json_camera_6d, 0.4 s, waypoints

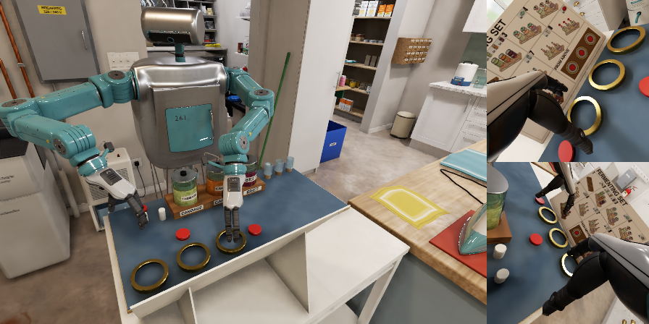R -306 139 659, -4 87 48, 90 24 -35, 96, tips 15 -12 123, 21 101 126, 4 106 125. L -38 171 709, -5 87 49, -12 -49 86, 96, tips 15 12 123, 21 -106 124, 4 -107 126. Base. Camera 1480, 4 -87 -49
{"right": {"position": [-0.306, 0.139, 0.659], "rotation": [0.424, -0.424, 0.800, 0.905, 0.236, -0.355], "gripper": 0.096, "thumb": [0.015, -0.012, 0.123], "index": [0.021, 0.101, 0.126], "middle": [0.004, 0.106, 0.125]}, "left": {"position": [-0.038, 0.171, 0.709], "rotation": [-0.992, 0.019, -0.126, -0.119, -0.495, 0.861], "gripper": 0.096, "thumb": [0.015, 0.012, 0.123], "index": [0.021, -0.106, 0.124], "middle": [0.004, -0.107, 0.126]}, "base": [0.000, 0.000, 0.000]}

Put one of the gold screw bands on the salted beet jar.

{"right": {"position": [-0.306, 0.140, 0.659], "rotation": [0.424, -0.425, 0.800, 0.905, 0.235, -0.355], "gripper": 0.096, "thumb": [0.015, -0.013, 0.123], "index": [0.021, 0.105, 0.124], "middle": [0.004, 0.106, 0.125]}, "left": {"position": [-0.038, 0.225, 0.727], "rotation": [-0.983, 0.054, -0.177, -0.181, -0.486, 0.855], "gripper": 0.096, "thumb": [0.015, 0.012, 0.124], "index": [0.021, -0.106, 0.125], "middle": [0.004, -0.107, 0.126]}, "base": [0.000, 0.000, 0.000]}
